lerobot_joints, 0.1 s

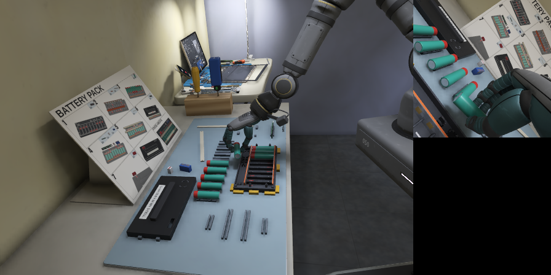R joints 65 39 36 124 -13 -18 -25, 474 -170 58, 17 -4 -98, 98 -9 17, 13, tips 12 26 104, 18 52 105, 3 52 106. Torso joints 535. Base. Camera 554 582 481, 0 -89 -45, -99 6 -12
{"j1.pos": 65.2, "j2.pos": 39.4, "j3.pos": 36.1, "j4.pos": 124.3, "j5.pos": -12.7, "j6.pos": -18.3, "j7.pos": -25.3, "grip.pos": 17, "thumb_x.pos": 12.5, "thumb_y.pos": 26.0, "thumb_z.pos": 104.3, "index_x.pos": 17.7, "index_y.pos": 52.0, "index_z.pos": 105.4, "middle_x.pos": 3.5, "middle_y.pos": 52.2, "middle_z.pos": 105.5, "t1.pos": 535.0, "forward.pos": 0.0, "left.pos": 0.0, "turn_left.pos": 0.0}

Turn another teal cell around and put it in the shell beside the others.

{"j1.pos": 40.0, "j2.pos": 31.3, "j3.pos": 21.5, "j4.pos": 131.2, "j5.pos": 31.9, "j6.pos": -34.9, "j7.pos": -30.8, "grip.pos": 0, "thumb_x.pos": 13.5, "thumb_y.pos": 38.0, "thumb_z.pos": 100.7, "index_x.pos": 17.2, "index_y.pos": 43.6, "index_z.pos": 102.7, "middle_x.pos": 3.5, "middle_y.pos": 46.4, "middle_z.pos": 103.0, "t1.pos": 534.8, "forward.pos": 0.0, "left.pos": -0.2, "turn_left.pos": 0.0}
